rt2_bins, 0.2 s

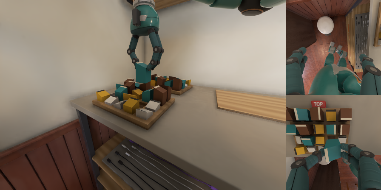R 477 -186 964, -1 0 -100, -85 -53 1, 33, tips 0 -26 145, 12 24 146, -12 25 146. L 299 166 1066, 1 0 -100, 32 -95 0, 126, tips 0 75 145, 12 -74 147, -12 -74 147. Base. Head -26 20. Camera 183 -40 978, 85 -41 -34, -44 -90 0

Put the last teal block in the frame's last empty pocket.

0 130 134 99 128 128 122 217 128 128 128 128 128 128 128 128 128 128 128 128 128 128 128 0 128 128 128 128 128 128 128 128 128 128 128 128 128 128
